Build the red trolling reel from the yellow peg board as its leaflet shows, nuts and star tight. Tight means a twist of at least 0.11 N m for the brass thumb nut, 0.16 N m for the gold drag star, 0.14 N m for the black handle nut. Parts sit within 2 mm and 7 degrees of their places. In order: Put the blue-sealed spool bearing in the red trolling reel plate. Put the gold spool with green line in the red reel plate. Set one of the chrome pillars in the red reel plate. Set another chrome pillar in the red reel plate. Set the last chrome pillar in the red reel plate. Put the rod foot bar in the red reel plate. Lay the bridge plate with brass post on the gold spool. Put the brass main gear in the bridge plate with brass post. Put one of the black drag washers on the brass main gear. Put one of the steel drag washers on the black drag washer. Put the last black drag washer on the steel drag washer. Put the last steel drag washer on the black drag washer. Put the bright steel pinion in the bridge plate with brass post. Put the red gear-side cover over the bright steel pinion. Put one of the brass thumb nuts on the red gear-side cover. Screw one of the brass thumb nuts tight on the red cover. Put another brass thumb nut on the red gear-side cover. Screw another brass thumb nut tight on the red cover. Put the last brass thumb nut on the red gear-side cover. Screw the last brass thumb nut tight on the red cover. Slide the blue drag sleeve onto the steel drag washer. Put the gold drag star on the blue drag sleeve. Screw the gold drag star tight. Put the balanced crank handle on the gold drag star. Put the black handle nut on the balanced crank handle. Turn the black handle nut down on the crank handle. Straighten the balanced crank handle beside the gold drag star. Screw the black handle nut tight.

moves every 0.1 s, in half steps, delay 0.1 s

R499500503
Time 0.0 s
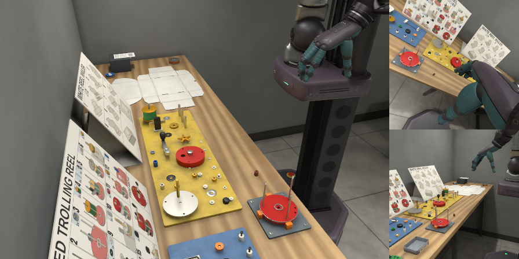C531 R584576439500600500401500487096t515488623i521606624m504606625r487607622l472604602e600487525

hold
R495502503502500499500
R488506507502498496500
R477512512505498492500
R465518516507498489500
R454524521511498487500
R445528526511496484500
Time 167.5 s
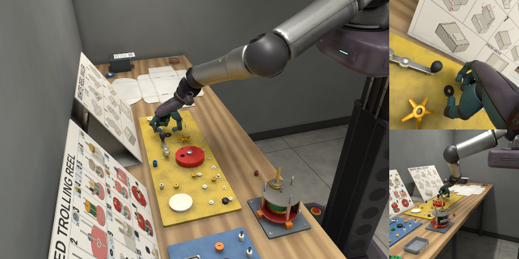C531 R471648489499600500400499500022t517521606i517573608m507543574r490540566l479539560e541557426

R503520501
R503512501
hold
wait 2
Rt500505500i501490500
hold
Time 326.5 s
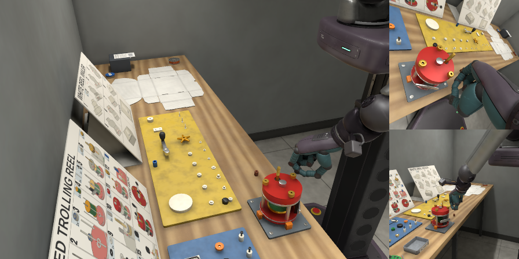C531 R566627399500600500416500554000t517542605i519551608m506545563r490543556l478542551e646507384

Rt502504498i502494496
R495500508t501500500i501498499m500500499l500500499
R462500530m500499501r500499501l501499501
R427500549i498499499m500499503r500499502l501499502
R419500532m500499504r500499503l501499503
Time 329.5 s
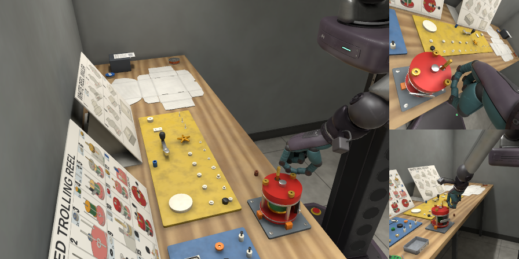C531 R559627403500600500416500555000t517542605i521551608m506545563r489543556l478542551e640507382

R480500479500498500500t501504498
R513498471t501500500i500498499m500500499l500500499
R533500469t502501499i500498498m500499502r500499501l501499501
R542500465t503502498i500495496r500499502
R546504463t503503498m500500501r500500501
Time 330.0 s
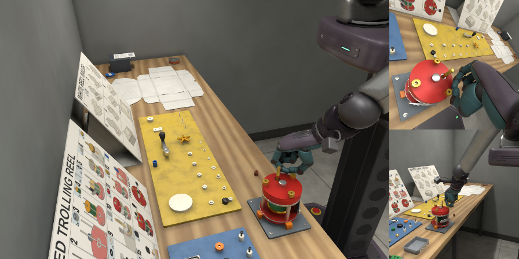C531 R557627401500600500416500554000t515543604i520552608m506544564r490542557l478541551e636507380

R546504463m500501499r500501499l500501500
R545506482i502489495l500501499
R534502506i502489495m500500499
R484500540i502491495m500500499
R440500559t501503499
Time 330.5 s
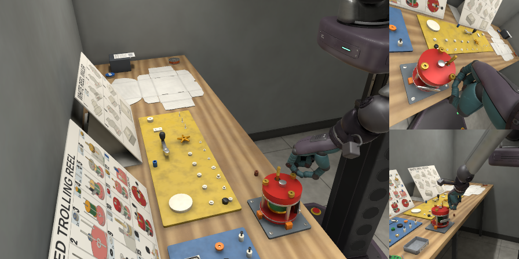C531 R565627398500600500416500554000t517542604i519553608m506545563r490543556l478542551e645507383

R424500541t501504499i501492496
R442500504
R481498476r500500499
R515498470t501503499i501496497m500501499r500501498l500500499
R533498469t502500500i501498498m500500501r500500501l500499500
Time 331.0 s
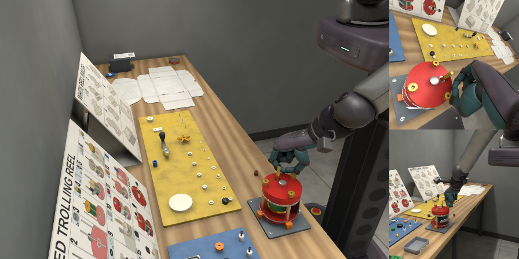C531 R554627403500600500416500554000t516542605i519551609m506545563r490543556l478542551e633507380

R542500465m500499503r500499502l501499502
R545504462t502499500i500496497m500499504r500498504l501499503e551502516
R546504463t503501500i501493496r500499502
R544506483t502502500i502488494m500500499r500500499l500501500
R539502502t501503499i502488494r500501498l500501498
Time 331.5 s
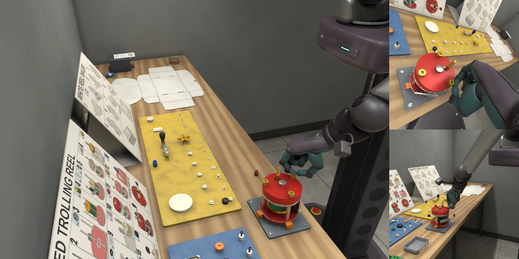C531 R562627399500600500416500555000t517543604i519555610m506544566r490542559l478541553e641507382

R522500510m500500498r500501498
Rm500501498
R505498509r500501499
hold
Rt501505498
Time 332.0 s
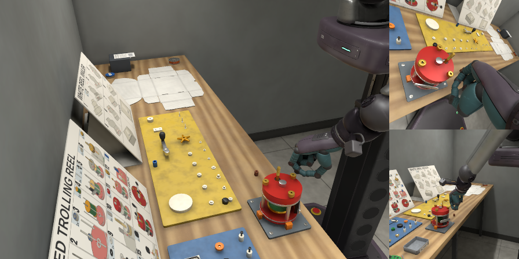C531 R566627399500600500416500554000t517542605i519552608m507545563r490543556l478542551e646507384

Rt501503499i501495497m500500499r500500498l500501499
R499500503t501501499i501497497m500499500r500500499l500500499
Rt501494501i500504499m500498503r500499502l500499501
Rt500488502i499512499m500500506r500499506l501497505
Rt499487502i498514500m500498508r500497510l501498508
Rt500491501m500499508
Rt500496500m500500506
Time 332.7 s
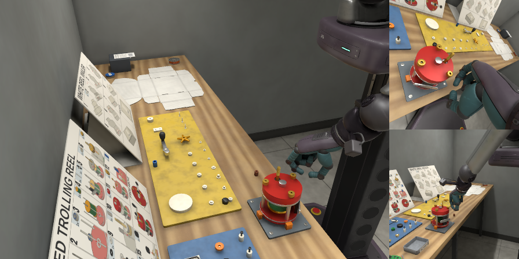C531 R566627399500600500416500554007t517531606i518562607m507544568r490541561l478539555e646507384

Ri500501500l500500502
Rt500501500i500499500
R491498505t500501500
R476496514500496500500
R463496515500492500500
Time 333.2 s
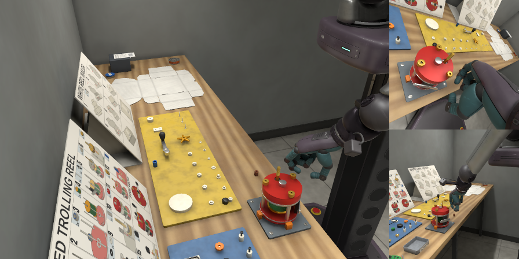C531 R566627400500600500416500554011t517528607i517566608m507544574r490540566l478539560e645507384

R460496510500486500500
R466498502500484500500
R478498494500484500500
R486498492500488500500
R491498489500490500500
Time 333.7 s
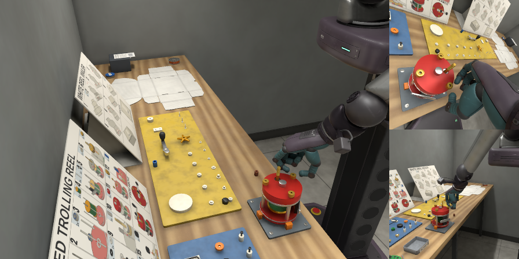C531 R559627401500600500411500546011t517529607i517566608m507544574r490540566l478539560e639506381

R491498489500490500500
R493500488500488500500
hold
R498500497
hold
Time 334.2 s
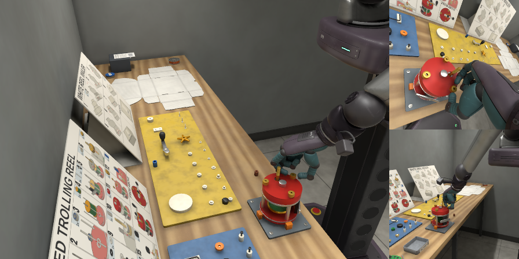C531 R557627398500600500408500539011t517529607i517566608m507544574r490540566l478539560e637506381

hold
R498498501
R497498499498498501500
hold
hold
R499500503500500500500
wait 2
R501498502
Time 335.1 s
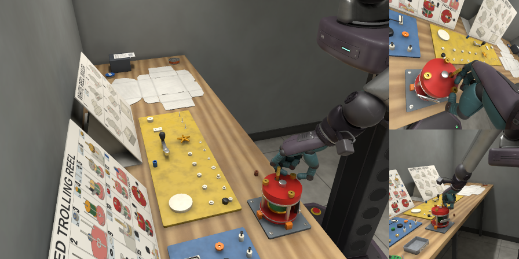C531 R557627398500600500408500539011t517529607i517566608m507544574r490540566l478539560e637506381

Rt500504500i501495500
hold
Ri501495500
Rt500502500i500495500
Rt500497500i500495500
Ri500495500
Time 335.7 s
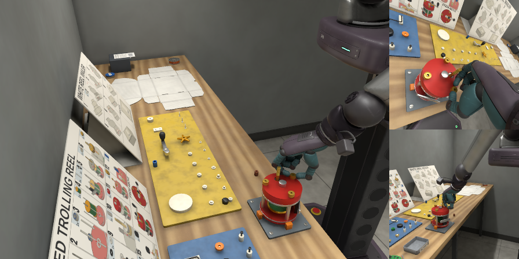C531 R557627398500600500408500539005t517532607i518559608m507544574r490540566l478539560e637506381

Rt501504497i501496497
Rt502515493i503488492m500500497r500501498l501500498
Rt502522488i504482486r500500497
Rt502523487i504479484m500500497r500500497l501500497
Rt502524486i504477483m500500497r500500497
